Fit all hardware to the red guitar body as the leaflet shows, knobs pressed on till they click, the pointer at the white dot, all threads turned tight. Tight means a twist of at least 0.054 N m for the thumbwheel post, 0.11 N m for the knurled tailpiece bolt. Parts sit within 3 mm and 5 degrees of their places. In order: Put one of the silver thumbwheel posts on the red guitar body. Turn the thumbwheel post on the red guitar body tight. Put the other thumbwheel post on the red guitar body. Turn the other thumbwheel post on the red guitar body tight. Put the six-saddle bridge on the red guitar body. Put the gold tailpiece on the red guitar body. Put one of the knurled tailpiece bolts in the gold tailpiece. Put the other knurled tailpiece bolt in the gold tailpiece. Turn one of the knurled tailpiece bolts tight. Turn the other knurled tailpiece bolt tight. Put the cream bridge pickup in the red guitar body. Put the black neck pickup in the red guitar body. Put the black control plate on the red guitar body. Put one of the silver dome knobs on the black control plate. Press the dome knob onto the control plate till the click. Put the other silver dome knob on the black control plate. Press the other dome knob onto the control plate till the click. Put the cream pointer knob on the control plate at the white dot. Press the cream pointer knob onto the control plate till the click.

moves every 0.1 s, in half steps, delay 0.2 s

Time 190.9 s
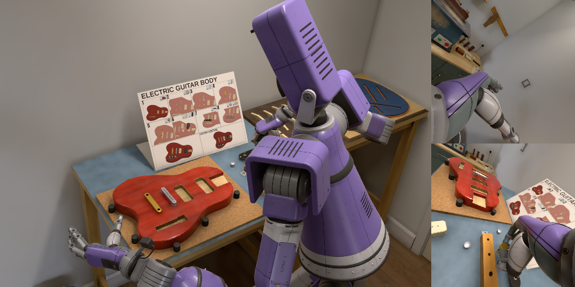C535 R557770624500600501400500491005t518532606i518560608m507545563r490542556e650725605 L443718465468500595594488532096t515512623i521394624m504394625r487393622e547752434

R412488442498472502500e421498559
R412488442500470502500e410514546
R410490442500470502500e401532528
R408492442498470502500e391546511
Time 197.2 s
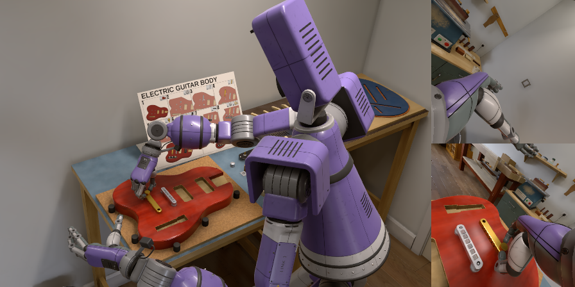C535 R461777562501600497455498411012t518528606i518565608m507543573r490540566e541726587 L443718465468500595594488531096t515512623i521394624m504394625r487393622e547752434

R547444532500508500500i500501500
R570454547500512500500
R582464554500516500500
R586474556500520498500
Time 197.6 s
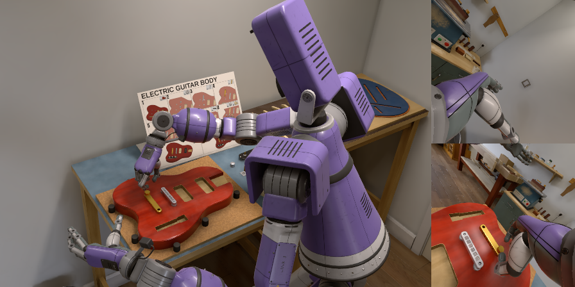C535 R470766568500600497450498413016t517525606i517569607m507543574r490541566e550731598 L443718465468499595594488531096t515512623i521394624m504394625r487393622e547752434

R586482556500522498500
R588486558500522498500
R588488558500520498500
R588492560500520498500
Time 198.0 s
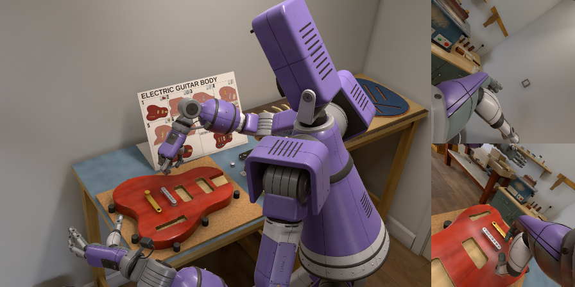C535 R489761580500600498437498422016t517525606i517569607m507543574r490541566e571736610 L443718465468499595594488531096t515512623i521394624m504394625r487393622e547752434

R588494558500520500500
R588496558500520500500
R588498558500520498500
R588500558500520498500
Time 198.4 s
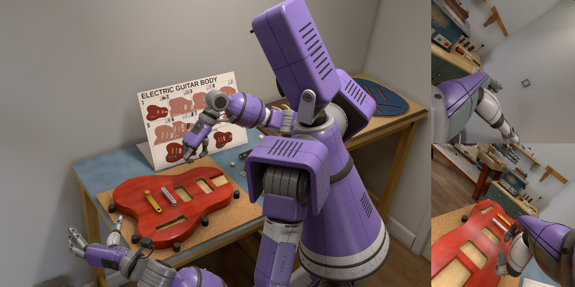C535 R506760591499600499427498432016t517525606i517569607m507543574r490541566e594736618 L443718465468499595594488531096t515512623i521394624m504394625r487393622e547752434

R588502558500522498500
R586504556500522498500
R586506556500520498500
R578506551500518498500
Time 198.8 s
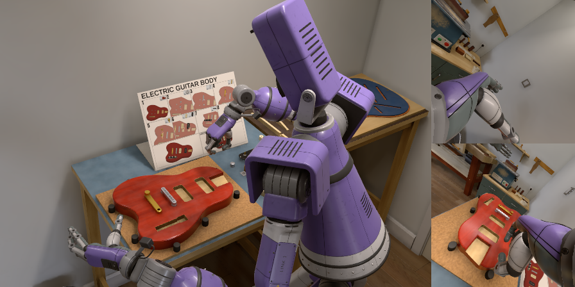C535 R525760604499600499417499445016t517525606i517569607m507543574r490541566e619728622 L443718465468499595594488531096t515512623i521394624m504394625r487393622e547752434

R566506543500516500500
R547506530500510498500
R521504515
hold
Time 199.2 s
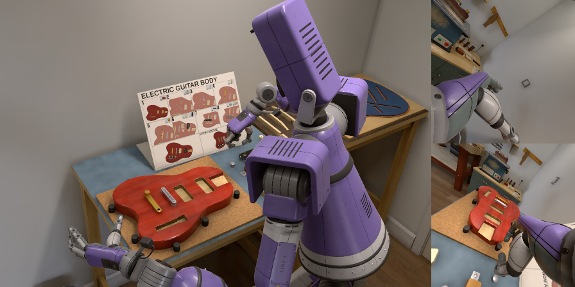C535 R542761614499600499410499456016t517525606i517569607m507543574r490541566e636719620 L443718465468499595594488531096t515512623i521394624m504394625r487393622e547752434

hold
hold
R502500502502502500500
R503500512502502502500e505518488
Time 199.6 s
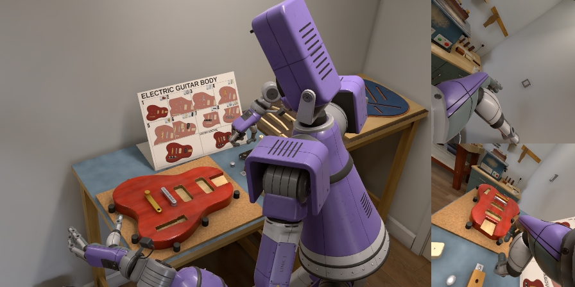C535 R543761615500600499410500457016t517525606i517569607m507543574r490541566e636719620 L443718465468500595594488531096t515512623i521394624m504394625r487393622e547752434

R507502530504504506500e507536474
R518508553506508506500e512548462
R539514570506514504500e514558449
R563524577504518502500e519562435
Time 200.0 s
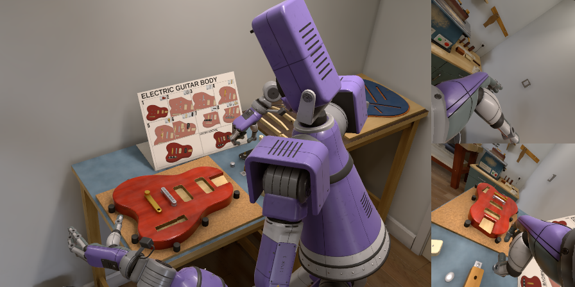C535 R544761620497600502409498459016t517525606i517569607m507543574r490541566e638725615 L443718465468500595594488531096t515512623i521394624m504394625r487393622e547752434

R587538576502520500500e519564423
R607548563500522498500e520558417
R616554543496522494500e518550419
R609550525494518492500e513536432
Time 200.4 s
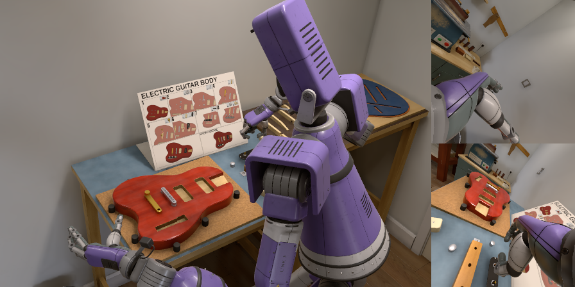C535 R563769637495600503404496474016t517525606i517569607m507543574r490541566e642739599 L443718465468500595594488531096t515512623i521394624m504394625r487393622e547752434

R588540510494514492500e510524446
R554524502496508494500e505512468
R522510501
R504504500
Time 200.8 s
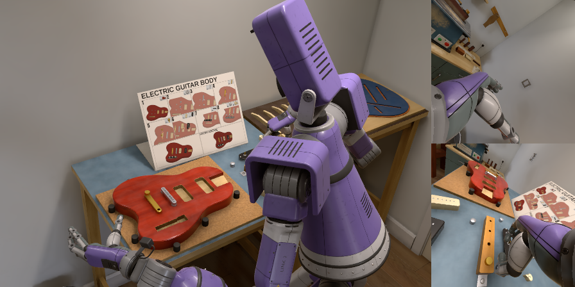C535 R581777640499600500401499484016t517525606i517569607m507543574r490541566e643744587 L443718465468499595594488531096t515512623i521394624m504394625r487393622e547752434

hold
hold
R500506500502500500500
R500514500
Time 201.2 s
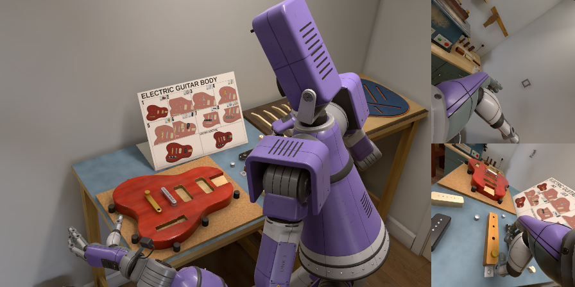C535 R582778640500600500401500484016t517525606i517569607m507543574r490541566e643744587 L443718465468500595594488531096t515512623i521394624m504394625r487393622e547752434

hold
hold
R500500500
hold
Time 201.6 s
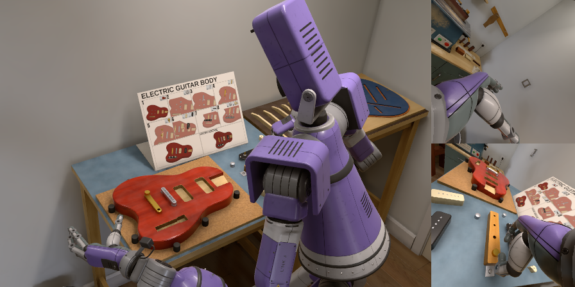C535 R582779640500600501401500485016t517525606i517569607m507543574r490541566e643745586 L443718465468500595594488531096t515512623i521394624m504394625r487393622e547752434

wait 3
R500522500
R500544500498502500500
R498548500
R498538500
R500522500
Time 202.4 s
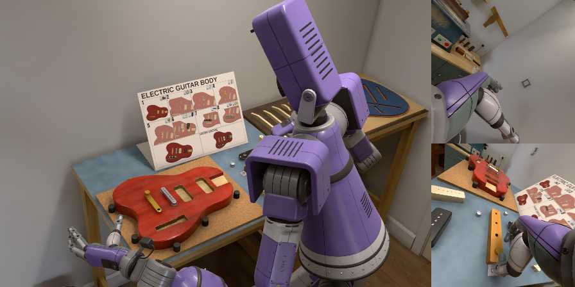C535 R582786640500600499401500485016t517525606i517569607m507543574r490541566e642746585 L443718465468500595594488531096t515512623i521394624m504394625r487393622e547752434

hold
hold
hold
hold
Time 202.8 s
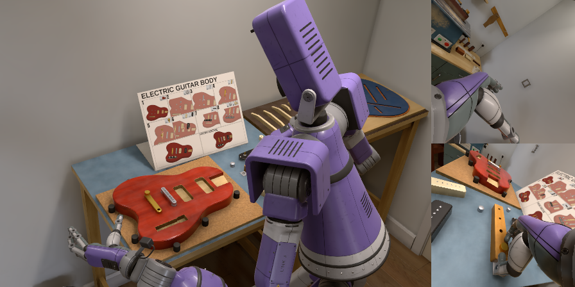C535 R582789640500600500401500485016t517525606i517569607m507543574r490541566e642747584 L443718465468500595594488531096t515512623i521394624m504394625r487393622e547752434

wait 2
Rt500505500i500495500
hold
Rt501504500
Rt501502500i501495500
Ri501495500
Rt500502500
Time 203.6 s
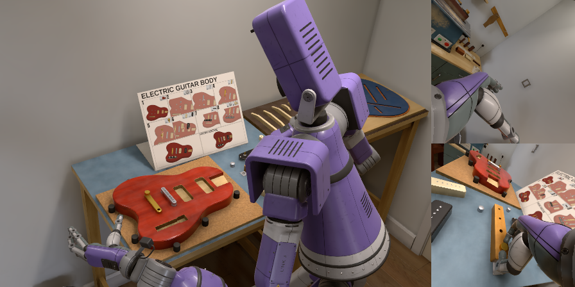C535 R582789640500600500401500485008t518530606i518563608m507543574r490541566e642747584 L443718465468500595594488531096t515512623i521394624m504394625r487393622e547752434

Rt500499500i500499500
Rt500501499i500498499m500500499
R500502500t500504498i500496498m500500497r500500497
R500504500t501506497i501495497
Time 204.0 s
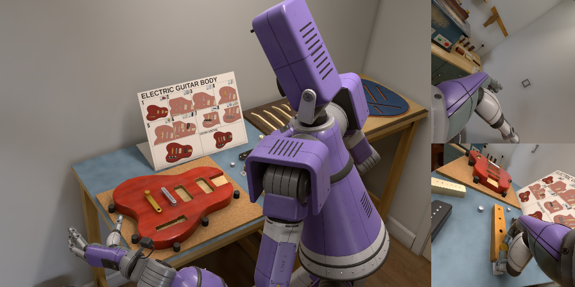C535 R582789640500600500401500485007t518530606i518561608m507543574r490541566e642747584 L443718465468500595594488531096t515512623i521394624m504394625r487393622e547752434

Rm500500497r500500497
R500504500t500505498i501494498m500500497r500500497
Rm500500497
Rm500500497r500500497
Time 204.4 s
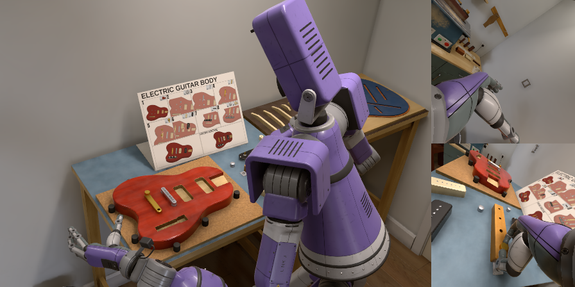C535 R582790640500600500401500485005t518532606i518560607m507543570r490541562e642747584 L443718465468500595594488531096t515512623i521394624m504394625r487393622e547752434

Rm500500497r500501497
hold
Rm500500497r500501497
hold
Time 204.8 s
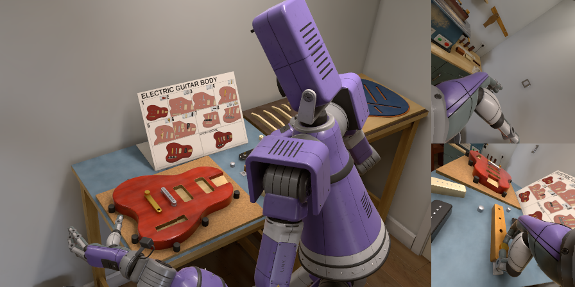C535 R582790640500600500401500485005t518532606i518560607m507543566r490541558e642747584 L443718465468500595594488531096t515512623i521394624m504394625r487393622e547752434

hold
R500486500m500501498r500501499
R500468500
R500452500
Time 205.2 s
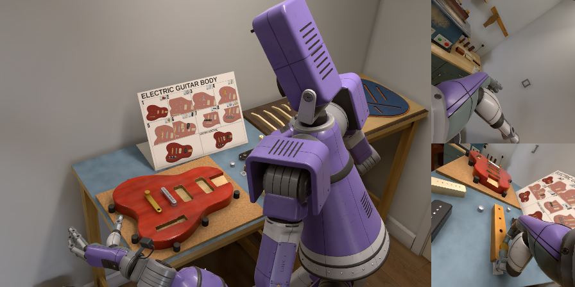C535 R582789640500600500401500485005t518532606i518560608m507544564r490542556e642747585 L443718465468500595594488531096t515512623i521394624m504394625r487393622e547752434

R498446498
R485440485500498500500
R465444468500494500500
R444456452500484500500
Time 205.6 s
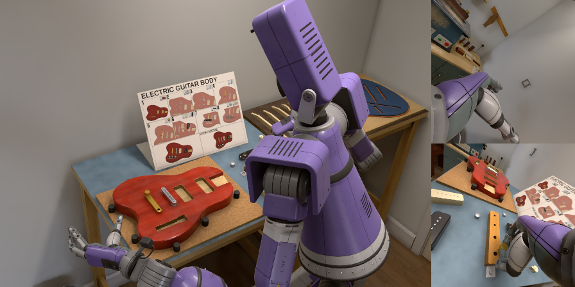C535 R580777638500600500401500485005t518532606i518560608m507544563r490543556e644744587 L443718465468500595594488531096t515512623i521394624m504394625r487393622e547752434

R429470439500474500500
R421480431500468500500e467506529
R421484431500466500500e459508530
R419486428498464500500e452506536
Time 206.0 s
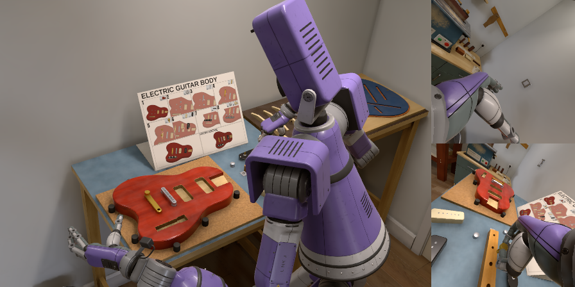C535 R564769624500600501406501465005t518532606i518560608m507544563r490543556e640745592 L443718465468500595594488532096t515512623i521394624m504394625r487393622e547752434

R421490429498464500500e446506538
R419492428498464502500e436508535
R419492430498466502500e429508531
R421492433500466502500e419508527
